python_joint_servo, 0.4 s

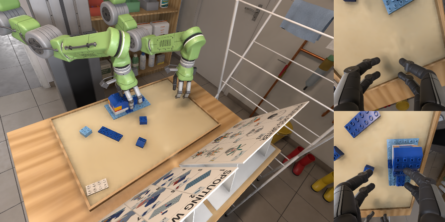R joints -31 -15 80 48 138 138 -18, 439 63 941, -2 19 -98, -100 1 2, 68, tips 18 -44 146, 18 40 150, -18 44 147, -18 -43 146. L joints 13 -6 59 64 106 164 65, 499 292 927, 0 -1 -100, -88 47 -1, 41, tips 18 29 147, 18 -29 147, -18 -29 147, -18 29 147. Torso joints 719. Base. Camera 920 -207 1448, -48 51 -71, 61 78 15
right.servo_j([-0.533, -0.262, 1.396, 0.837, 2.402, 2.413, -0.314])
right.gripper.move(0.068)
right.move_thumb(0.018, -0.044, 0.146)
right.move_index(0.018, 0.040, 0.150)
right.move_middle(-0.018, 0.044, 0.147)
right.move_ring(-0.018, -0.043, 0.146)
left.servo_j([0.226, -0.096, 1.038, 1.121, 1.855, 2.860, 1.135])
left.gripper.move(0.041)
left.move_thumb(0.018, 0.029, 0.147)
left.move_index(0.018, -0.029, 0.147)
left.move_middle(-0.018, -0.029, 0.147)
left.move_ring(-0.018, 0.029, 0.147)
torso.move(0.719)
base.move(0.000, 0.000, 0.000)

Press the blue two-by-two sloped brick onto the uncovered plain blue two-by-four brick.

right.servo_j([-0.536, -0.282, 1.400, 0.867, 2.407, 2.401, -0.305])
right.gripper.move(0.071)
right.move_index(0.018, 0.043, 0.147)
right.move_middle(-0.018, 0.043, 0.146)
left.servo_j([0.226, -0.098, 1.037, 1.125, 1.856, 2.859, 1.136])
left.gripper.move(0.042)
torso.move(0.720)
